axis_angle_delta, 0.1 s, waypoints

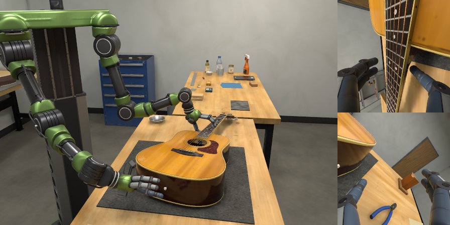R 820 40 144, 75 65 -9, 45 -41 79, 119, tips 0 -69 145, 12 68 147, -12 68 147. L 481 611 107, 67 47 -57, -49 -29 -82, 68, tips 0 44 145, 12 -41 147, -12 -42 147. Camera 1538 -411 741, -77 54 -34, 58 81 -2

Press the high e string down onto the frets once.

right position: 0.3 -0.4 0.6; rotation: 0.71 -0.16 -0.69 0.1; gripper: 12.0; thumb: 0.0 0.0 0.0; index: 0.0 0.0 0.0; middle: 0.0 0.0 0.0
left position: -1.1 -0.5 0.0; rotation: -0.36 0.80 -0.47 6.7; gripper: 6.9; thumb: 0.0 0.0 0.0; index: 0.0 0.0 0.0; middle: 0.0 0.0 0.0
